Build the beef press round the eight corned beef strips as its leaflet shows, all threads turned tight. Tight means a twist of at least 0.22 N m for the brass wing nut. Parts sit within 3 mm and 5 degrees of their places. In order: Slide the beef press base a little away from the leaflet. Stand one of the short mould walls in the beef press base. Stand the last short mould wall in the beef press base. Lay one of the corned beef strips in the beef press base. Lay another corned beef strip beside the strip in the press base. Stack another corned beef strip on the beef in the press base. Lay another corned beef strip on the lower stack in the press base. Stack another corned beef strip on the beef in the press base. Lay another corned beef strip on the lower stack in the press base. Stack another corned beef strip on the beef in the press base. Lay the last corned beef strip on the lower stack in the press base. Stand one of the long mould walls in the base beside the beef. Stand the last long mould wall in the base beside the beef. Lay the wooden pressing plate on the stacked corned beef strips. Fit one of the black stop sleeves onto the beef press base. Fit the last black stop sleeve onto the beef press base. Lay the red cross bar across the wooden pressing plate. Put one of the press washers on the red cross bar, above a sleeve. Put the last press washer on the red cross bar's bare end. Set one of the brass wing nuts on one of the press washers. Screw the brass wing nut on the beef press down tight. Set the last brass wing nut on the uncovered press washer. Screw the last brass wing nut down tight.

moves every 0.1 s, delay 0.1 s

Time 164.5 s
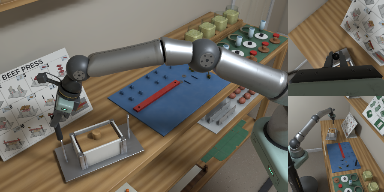C539 R420670423451587493486500599018e539614438

R501513500
R501508501
hold
R500500500
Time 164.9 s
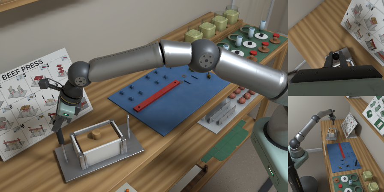C539 R420675423451587493486500599018e538615439

hold
R500502500
R500510500
R500521500
R500532500
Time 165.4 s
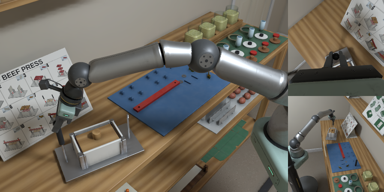C539 R420677423451587493486500599018e538615439

R500538500
R500540500
R500538500
R500529500
